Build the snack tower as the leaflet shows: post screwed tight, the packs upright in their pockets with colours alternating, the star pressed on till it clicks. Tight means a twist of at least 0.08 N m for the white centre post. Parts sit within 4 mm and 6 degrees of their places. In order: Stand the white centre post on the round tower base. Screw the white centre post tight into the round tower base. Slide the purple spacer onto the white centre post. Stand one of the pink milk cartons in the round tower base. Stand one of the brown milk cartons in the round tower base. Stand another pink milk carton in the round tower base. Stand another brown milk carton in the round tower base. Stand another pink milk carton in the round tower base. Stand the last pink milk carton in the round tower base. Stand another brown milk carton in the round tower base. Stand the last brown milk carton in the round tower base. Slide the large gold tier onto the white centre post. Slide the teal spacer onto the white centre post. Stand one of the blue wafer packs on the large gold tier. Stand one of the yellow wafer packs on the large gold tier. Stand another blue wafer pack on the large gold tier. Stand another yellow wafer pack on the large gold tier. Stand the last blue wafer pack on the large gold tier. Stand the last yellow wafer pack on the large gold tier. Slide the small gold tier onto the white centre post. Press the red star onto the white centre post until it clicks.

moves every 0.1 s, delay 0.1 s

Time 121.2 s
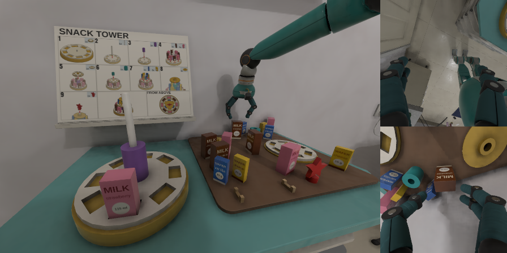C518 R558536397502597526400499510063t500459645i512539646m488539646e592459319 L405488222500600500582500557126t500575645i512426647m488426647e390448152 E465518

R499519500
R500516500t500505500i500496500m500496500e495503502
R501513500t500500501i500499500m500499500
R500507500t500499500
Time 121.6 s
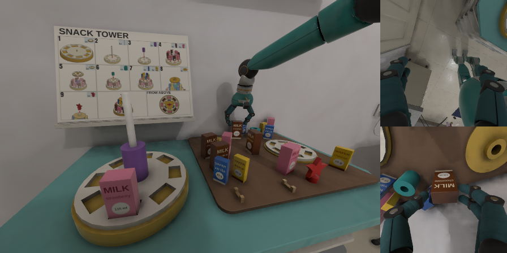C518 R558545397502597525400500509055t500464645i512536647m488536646e590463321 L405488222500600500582500557126t500575645i512426647m488426647e390448151 E465518

hold
hold
Rt500504500i500496500m500496500
Ri500497500m500498500
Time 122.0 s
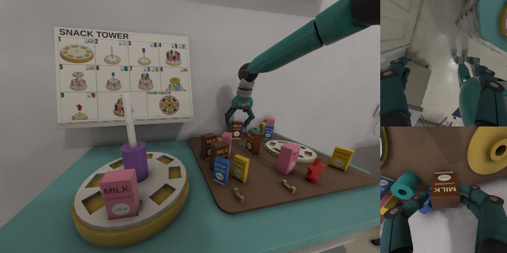C518 R558547397502597526400500509056t500463645i512536647m488535646e590463321 L405489222500600500582500557126t500575645i512426647m488426647e390448151 E465518

Rt500505500i500496500m500497500
Rt500509498i500493499m500493499
Rt500514497i500489498m500488498
Rt500512497i500490498
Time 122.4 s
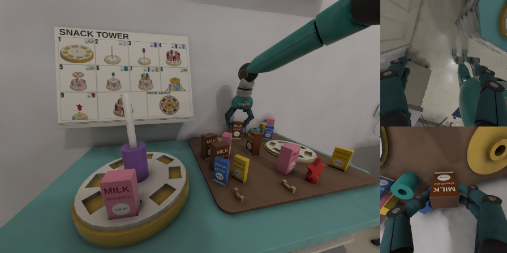C518 R558547397502597526400499509046t500469645i512532646m488532646e590463321 L405489222500600500582500557126t500575645i512426647m488426647e390448151 E465518

R499498500t500514497i500487498m500488498
R495488496m500488498
R489477491
R479474481500502500500t500515496
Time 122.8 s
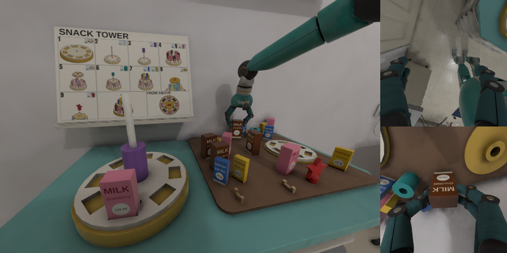C518 R556544396502597526400499509042t500470645i512529647m488529646e590462320 L405489222500600500582500557126t500575645i512426647m488426647e390448151 E465518

R469475472500505500500
R463476468500506500500
R463477468499506500500
R463479467499506500500e493488500
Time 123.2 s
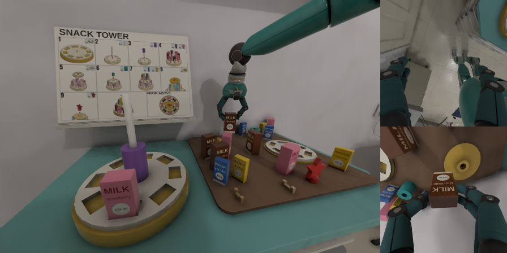C518 R543533384504597526401499516042t500470645i512529647m488529646e592456318 L405489222500600500582500557126t500575645i512426647m488426647e390448151 E465518

R463479465499505500500e490487501
R465482463499505500500e489487501
R465484462499505500500
R466487460499504500500
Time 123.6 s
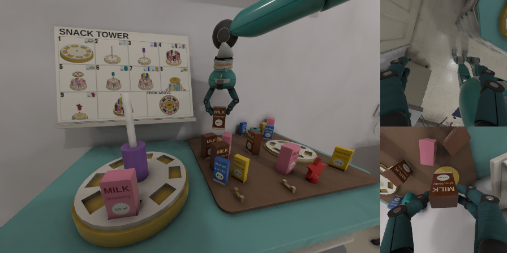C518 R527524368506597525403500524042t500470645i512529647m488529646e588450319 L405488222500600500582500557126t500575645i512426647m488426647e390448151 E465518

R466489459500504501500
R467491458500504500500
R466491458499504500500e475490504
R463491461499504500500
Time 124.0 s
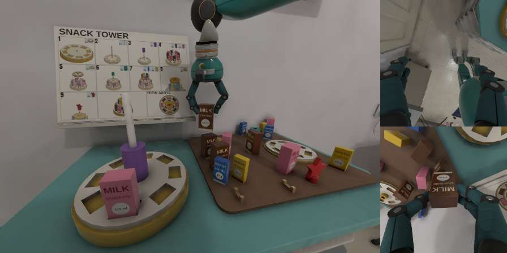C518 R512520350507597525404500530042t500470645i512529647m488529646e581447320 L405488222500600500582500557126t500575645i512426647m488426647e390448151 E465518

R460491466500504500500
R455492474499503500500
R451492483499503500500
R448492491500503500500e449497499
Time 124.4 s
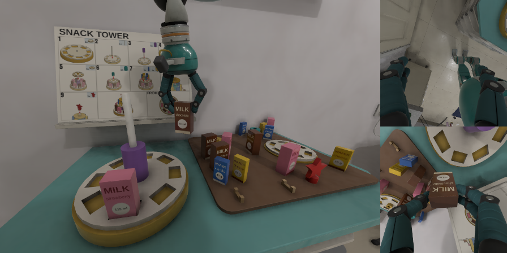C518 R494516336509597523406500535042t500470645i512529647m488529646e565444322 L405488222500600500582500557126t500575645i512426647m488426647e390448151 E465518

R447493497500503501500e448498495
R447494500e448503493
R446493499500502501500e448504489
R447497493500503500500
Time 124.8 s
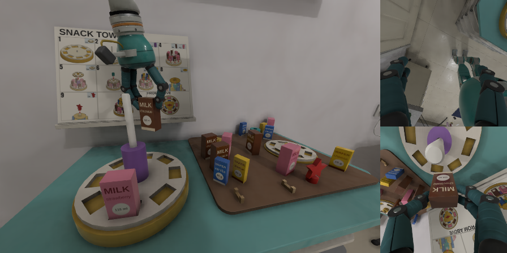C518 R470513335509597522408500538042t500470645i512529647m488529646e542444321 L405488222500600500582500557126t500575645i512426647m488426647e390448151 E465518

R450499485501503500500
R462509473501503501500
R476517463501505501500
R491524458501507500500e483505492
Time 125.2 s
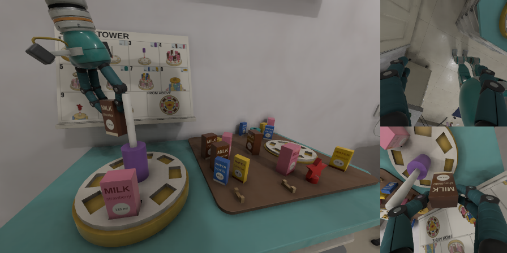C518 R451515326511597522410500544042t500470645i512529647m488529646e521448314 L405489222500600500582500557126t500575645i512426647m488426647e390448151 E465518

R503528457501509500500e490504495
R507530456500509501500e492506497
R507529458500509501500e491507495
R507528467500507500500e490510496
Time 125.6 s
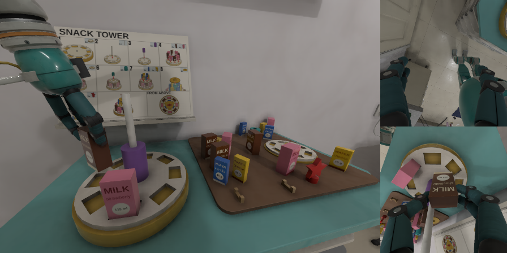C518 R452528307513597522416499555042t500470645i512529647m488529646e515450311 L405488222500600500582500557126t500575645i512426647m488426647e390448151 E465518

R504521478500504500500e492509497
R502513489
hold
R500499500
